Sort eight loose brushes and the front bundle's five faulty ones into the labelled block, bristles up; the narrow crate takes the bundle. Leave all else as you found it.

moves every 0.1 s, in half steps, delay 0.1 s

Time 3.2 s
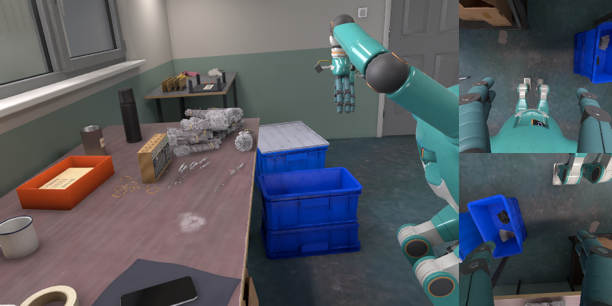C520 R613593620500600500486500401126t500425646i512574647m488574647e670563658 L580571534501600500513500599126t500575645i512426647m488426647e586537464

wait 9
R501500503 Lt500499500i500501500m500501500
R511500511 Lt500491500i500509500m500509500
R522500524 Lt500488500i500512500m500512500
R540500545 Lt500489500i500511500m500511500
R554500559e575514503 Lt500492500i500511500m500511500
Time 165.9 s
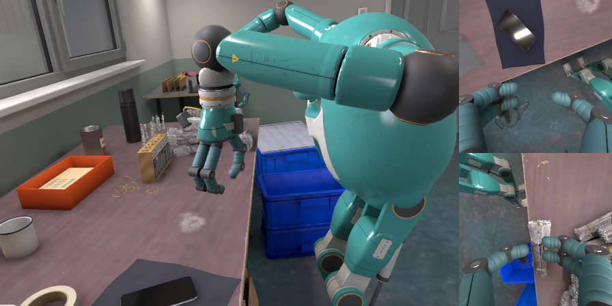C520 R497592612520595475404524514018t500482629i512516630m488516630e547498628 L489570395500600500551500586046t500532630i512469631m488469631e555526364

R497572497e464524487
R501548498
R501526498502498501500
hold
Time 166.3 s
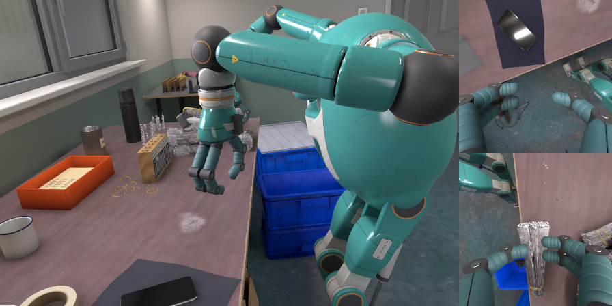C520 R496606612520595475404524514018t500482629i512516630m488516630e542502626 L489570395500600500551500586046t500532630i512469631m488469631e555526364

hold
R502500501
hold
hold
hold
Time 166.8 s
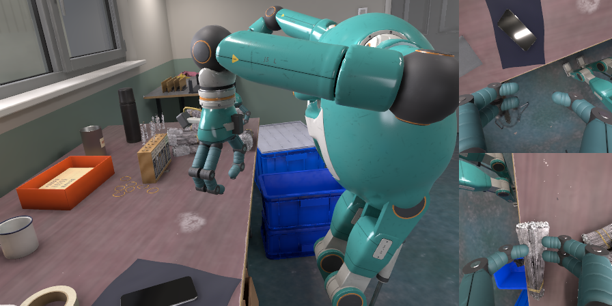C520 R496606612520595476404524514018t500482629i512516630m488516630e542502626 L489570395500600500551500586046t500532630i512469631m488469631e555526364

R503516497
R509530495500502500500
R509532493
R507526494
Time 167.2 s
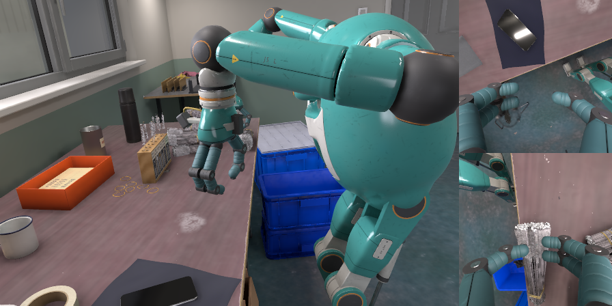C520 R498611611520595476404524515018t500482629i512516630m488516630e540504626 L489570395500600500551500586046t500532630i512469631m488469631e555526364

R505522493
R504518495
hold
hold
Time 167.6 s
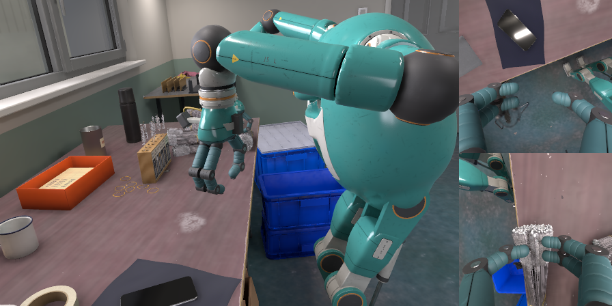C520 R498614610520595476404524515017t500483628i512516630m488516630e539505625 L489570395500600500551500586046t500532630i512469631m488469631e555526364

R500504500t500499502
hold
Rt500503502i500496501m500496501e495498496
R500500500t500504501
